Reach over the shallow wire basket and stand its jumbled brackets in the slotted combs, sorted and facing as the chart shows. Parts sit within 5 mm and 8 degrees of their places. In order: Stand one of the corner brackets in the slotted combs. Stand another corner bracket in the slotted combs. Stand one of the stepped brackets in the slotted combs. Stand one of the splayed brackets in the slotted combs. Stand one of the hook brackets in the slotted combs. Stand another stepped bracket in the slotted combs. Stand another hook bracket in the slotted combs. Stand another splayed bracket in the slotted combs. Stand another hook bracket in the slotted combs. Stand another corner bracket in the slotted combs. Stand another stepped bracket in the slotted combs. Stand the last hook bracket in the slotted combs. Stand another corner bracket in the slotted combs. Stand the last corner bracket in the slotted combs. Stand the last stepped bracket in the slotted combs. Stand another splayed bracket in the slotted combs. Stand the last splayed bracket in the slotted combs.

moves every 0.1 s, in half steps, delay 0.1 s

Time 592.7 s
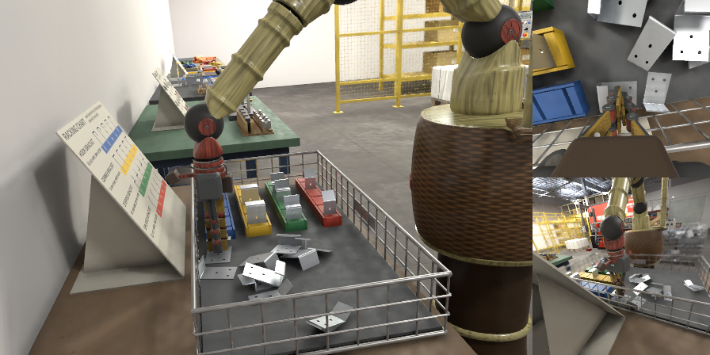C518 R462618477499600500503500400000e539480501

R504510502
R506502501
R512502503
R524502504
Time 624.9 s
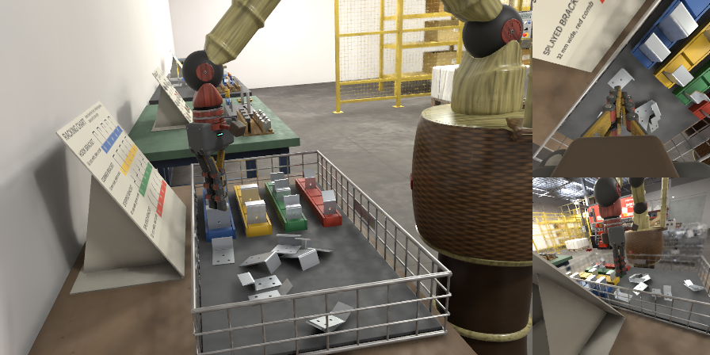C518 R465590477502600496555502584001e542454503

R507500512483436495540
R507500512482436499540
R506498511480436503540
R506498511478436505536
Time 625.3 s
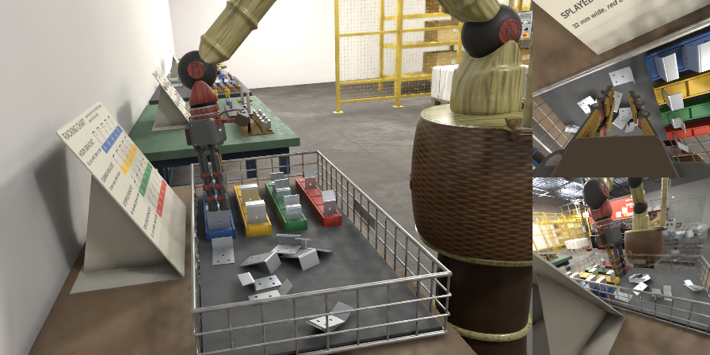C518 R466591479509599487510512599033e540455507

R505498509478438507500
R503502510477438510500
R503500510476438511500
R502500509476438514500
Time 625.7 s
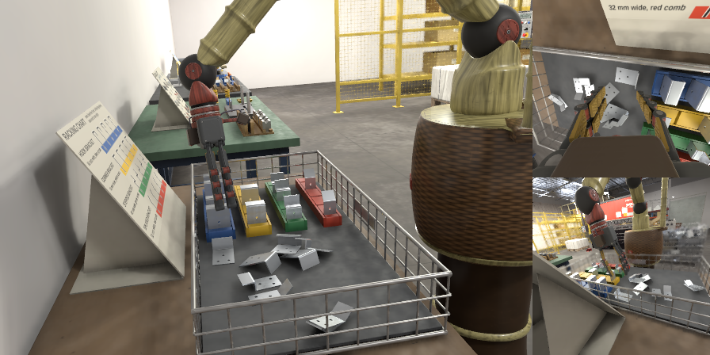C518 R466592481512596476464527590064e538457512

R499498508475438520500
R501498507475440523500
R500498510474442525500
R499498508473442527500
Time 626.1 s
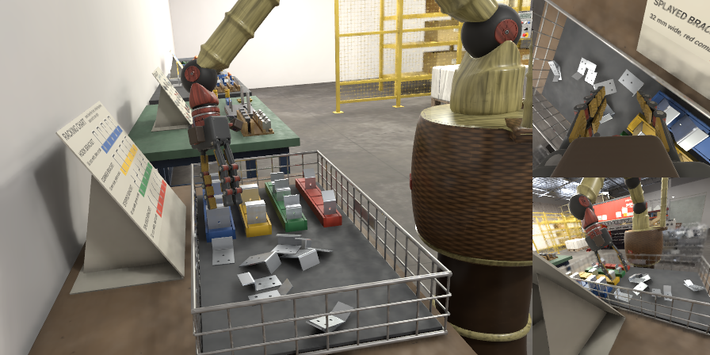C518 R465592483512593464426532559064e537458517

R497500510474442531500
R496500508475442535500
R495500509476444537500
R495506509476448537500
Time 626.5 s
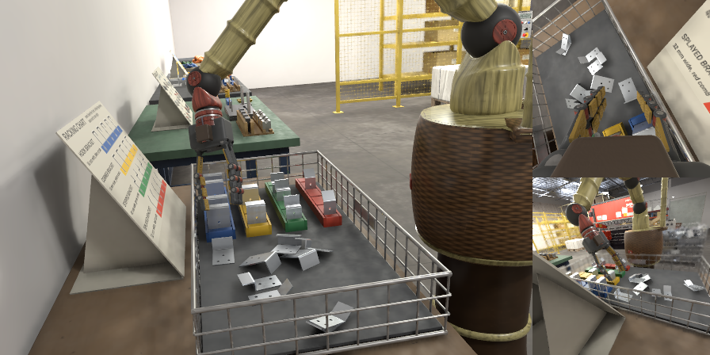C518 R464593484509587452403519516064e536461523

R496534508481460531500
R499558506487474523500
R502554503494488512500
R501530502
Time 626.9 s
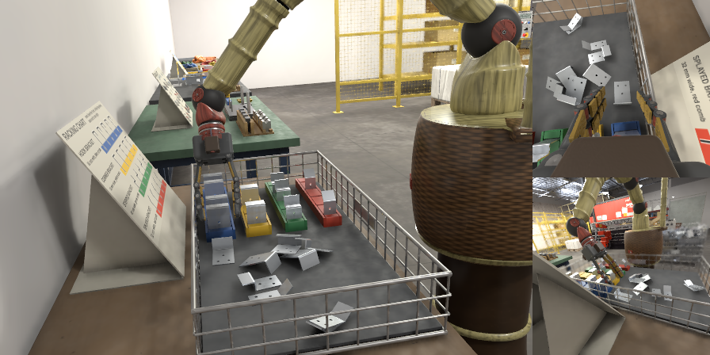C518 R463602486507582444401501489064e534468527

R503510500
hold
hold
R502506503
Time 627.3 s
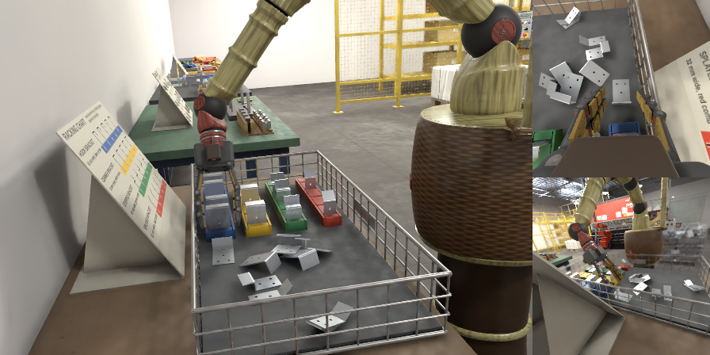C518 R463605485506582444401499488064e533471527

R502518503
R502530503
R501532502
R503530500
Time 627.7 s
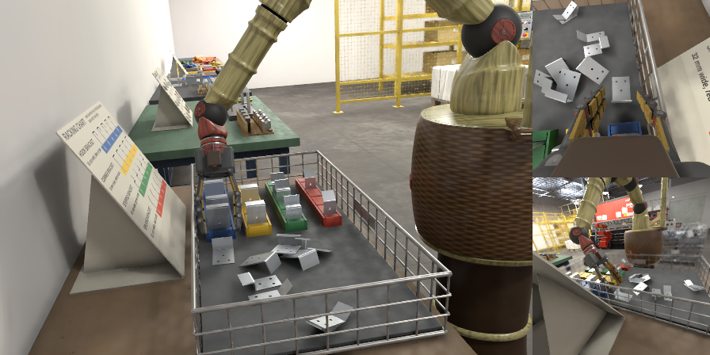C518 R463610486506583444401500488064e532475527

R504526502500500500460
R504518502498500501460
R501508502500500503460
R501502502
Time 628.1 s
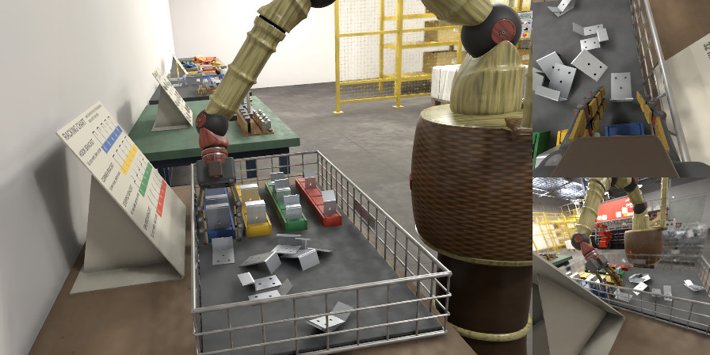C518 R463615486506582443401499488063e530479527

R503498500500500500460
R504496502500500500460
R504496502500500500490
R503496500500500500490
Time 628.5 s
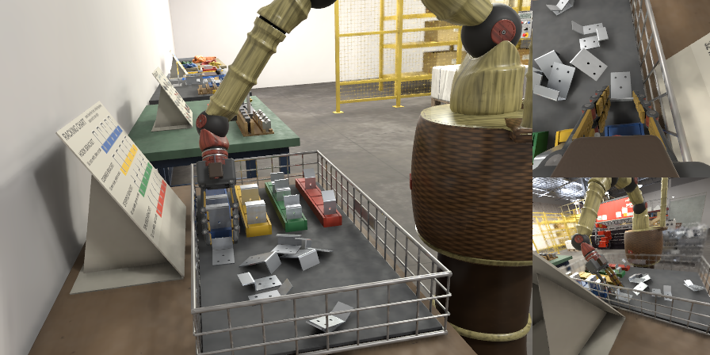C518 R463616486506582444401499488047e530480527

R503496500500500500490
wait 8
R503496500
hold
hold
R503488500
R504476502
R503450508499506496500
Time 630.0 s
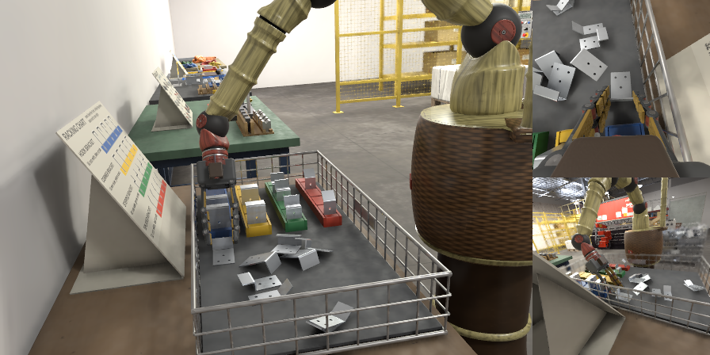C518 R463615486506582444401499488047e530479527

R502426516499514488500
R501412537499532476500
R502412554497548461500
R504422566497556451500
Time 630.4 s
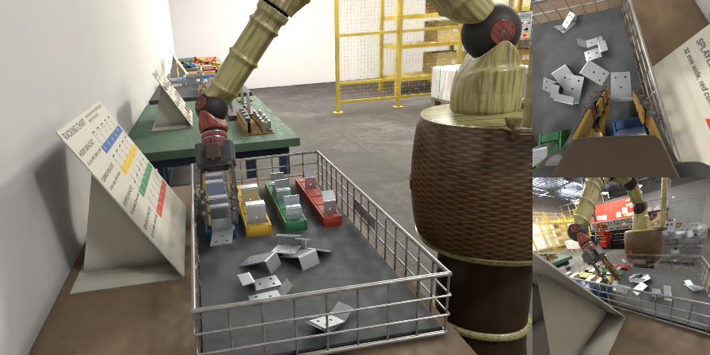C518 R463603489506582443400508501047e533470530

R505436567497558448500
R504454566497558448500
R507468566497558448500
R509476567497556448500
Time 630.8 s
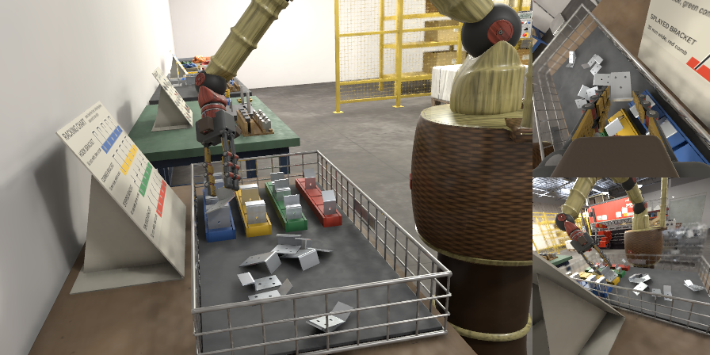C518 R464589503509578438418541540047e535464539

R509476567497556448500
R509478567499556447500
R509480569501554446500
R511482568501552446500
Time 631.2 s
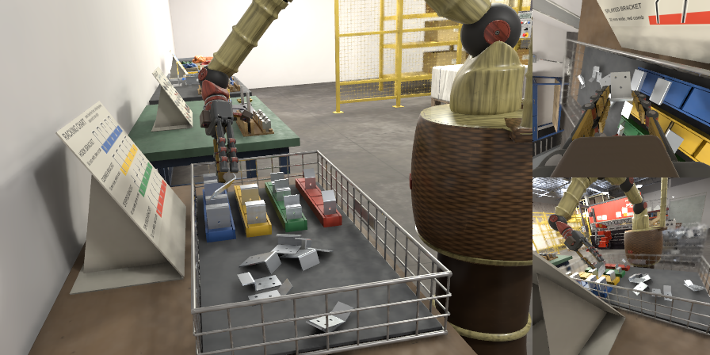C518 R465585517511573433463565566047e535464548

R511482568499552444500
R512486567499552444500
R513490568501552443500
R515494570501550443500
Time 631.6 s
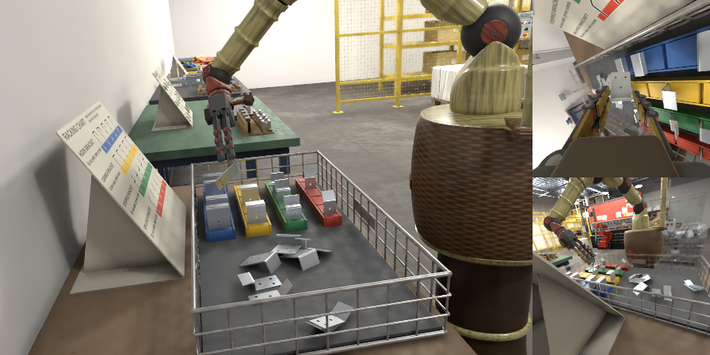C518 R466582532513569429519569570047e536466558

R515496570501550443500
R516500569503548442500
R516502569501548440500
R518514568501548440500
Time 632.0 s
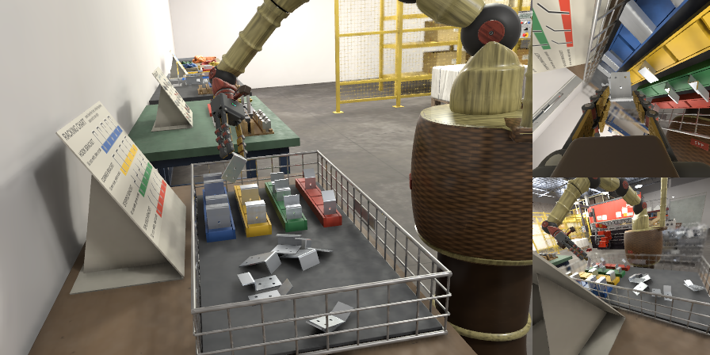C518 R469582547514564425569549554047e536471568

R518528565501546440500
R516550556500538449500
R512564544502530460500
R510554525501518476500
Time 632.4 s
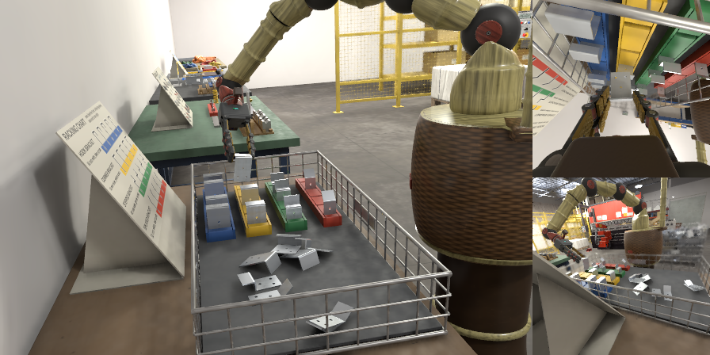C518 R472589561514559421596513527047e536482578

R506530511500510487500
R504508502
hold
hold
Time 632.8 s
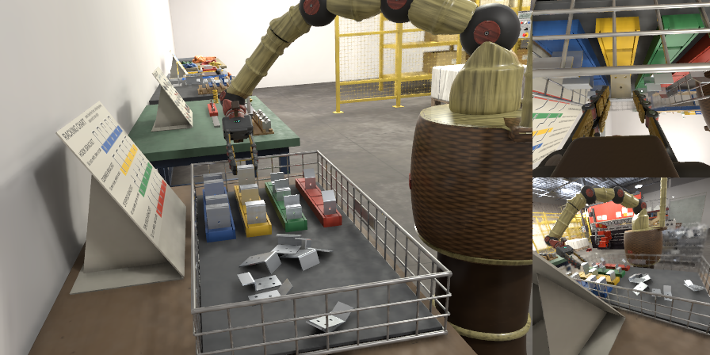C518 R473597565514557419598500517047e535490582

Re491508502
hold
hold
R502502499
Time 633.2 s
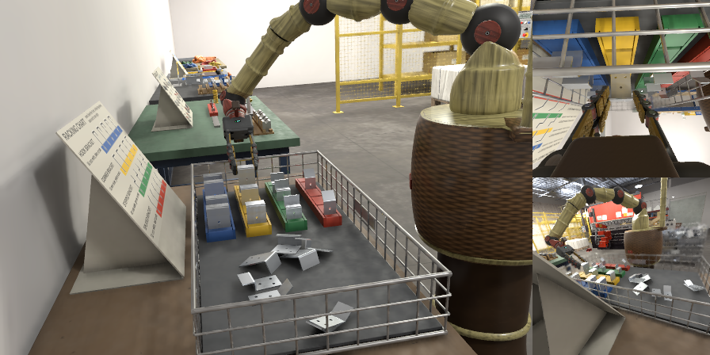C518 R473597565514557419598500518047e535489582

R500508497499500498500
R500516497
R502520499
R502522499
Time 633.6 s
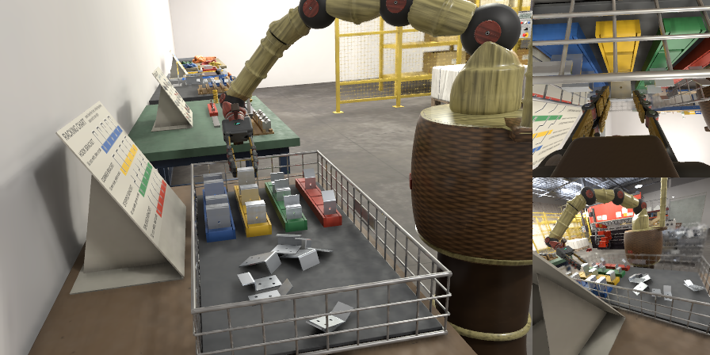C518 R473600564515557419598499518047e534492582

R503524498
R503522498
R502514499
R503506500
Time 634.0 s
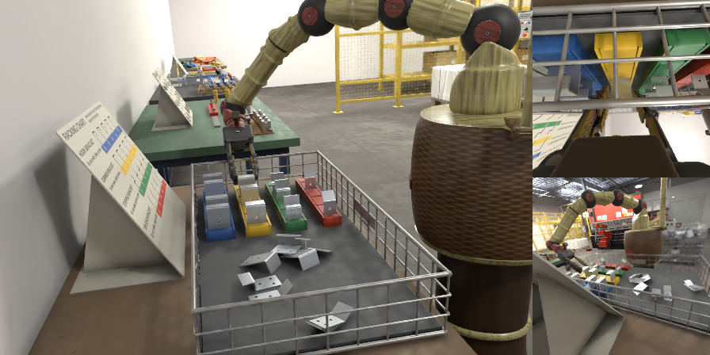C518 R473605564515557419598500518047e534497582

hold
hold
hold
hold
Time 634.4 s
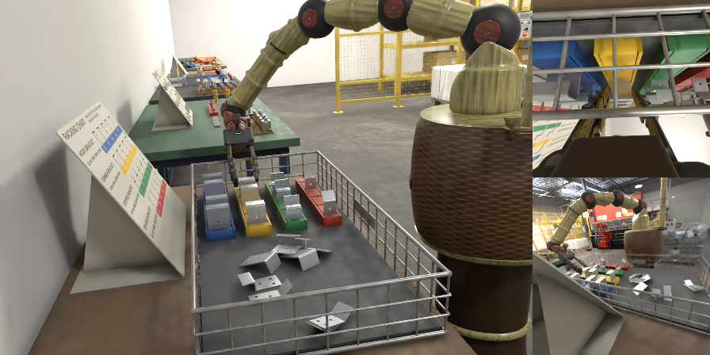C518 R473607565515557419598500518047e534498583

hold
R500496497
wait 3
R502496496500500500511
hold
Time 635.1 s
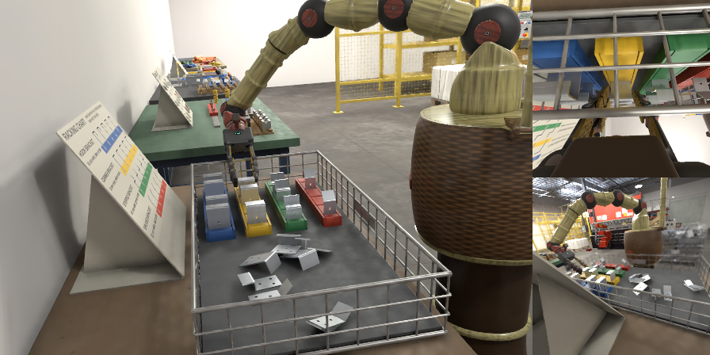C518 R473607564515557419598500518047e533498582

hold
R502496499
hold
hold
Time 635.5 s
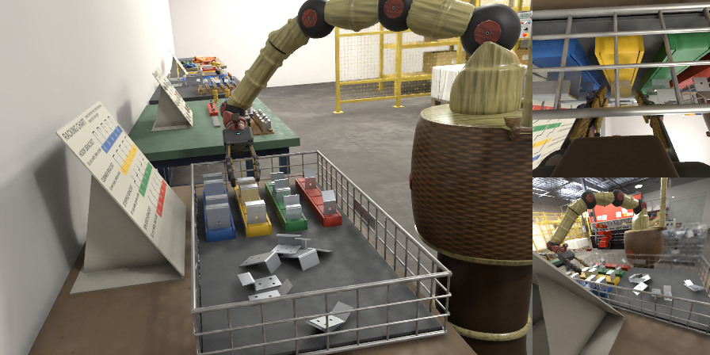C518 R473606564515557419598500518058e533498582

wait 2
R503488498
R503476495
R506450485502496503500
R512432467502490506497
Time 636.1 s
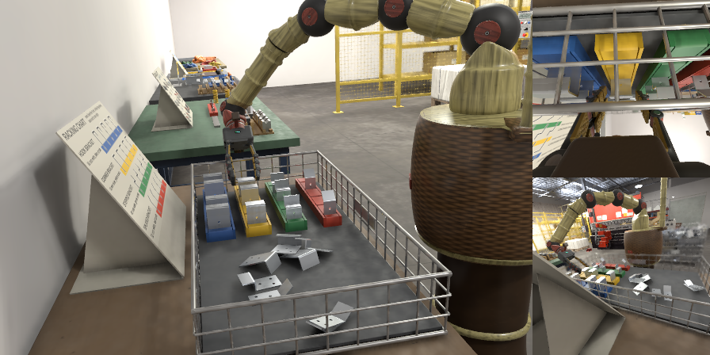C518 R473605564515557419598500518058e534496582

R524436427500476513500
R539458388496464518500
R548478368496458521500
R553486367497456522500
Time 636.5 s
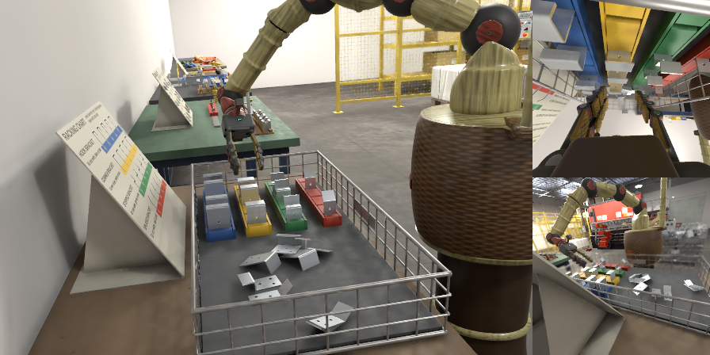C518 R478593550522558422594509533056e534480573

R558490367495454522500
R563490371493454521500
R569494374492454522500
R571502377492454522500
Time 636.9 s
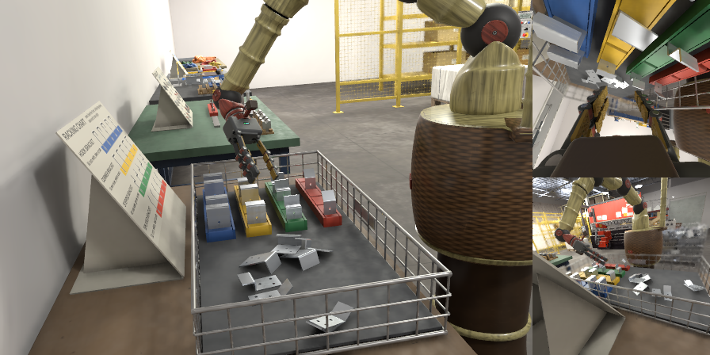C518 R490592522537561430576524560055e532470554

R573526383491454520500
R571546393491456517500
R565554411490462513500
R555550428492470512500
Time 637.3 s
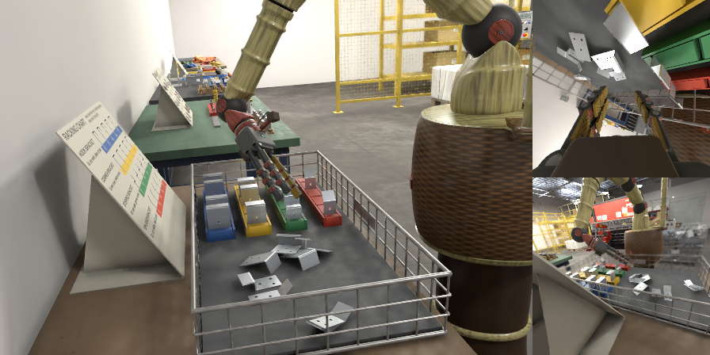C518 R505597497549564441548538579055e532467535

R538534455495480509500
R523516477497488505500
R509504493
hold
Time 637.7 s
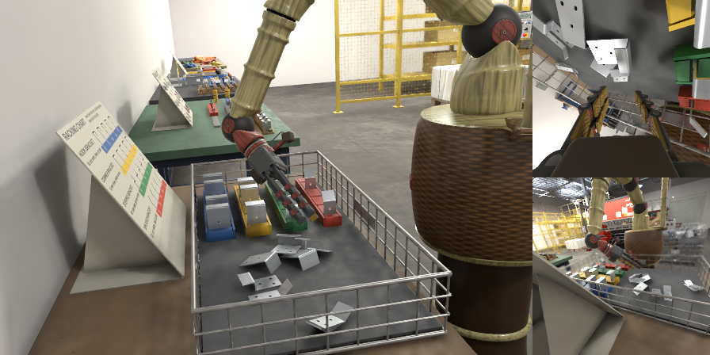C518 R513605486555564447531543585055e531471526

hold
hold
R499504496
R498516491498500501500
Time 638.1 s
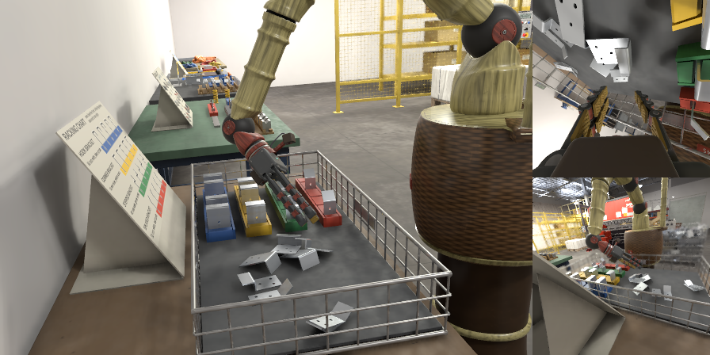C518 R513606485555564447531544584055e531471525

R497524487
R497528487
R496526488
R497524490500502500460
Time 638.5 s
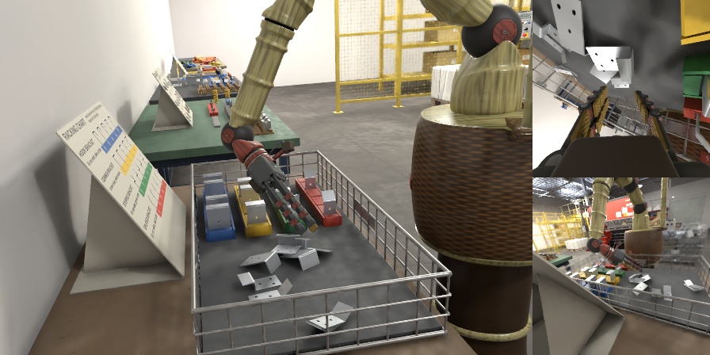C518 R512611483555564446531544584055e529476524

R499514493500502500460
R502508496498500501460
hold
hold
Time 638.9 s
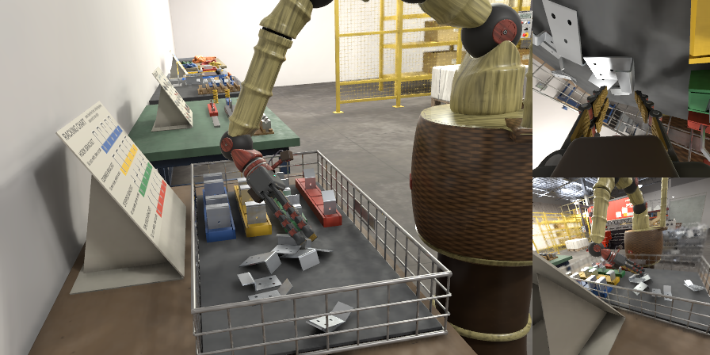C518 R512615481555564446531544584055e527480523

R501496502
R501496502500500500460
R501496502500500500460
hold
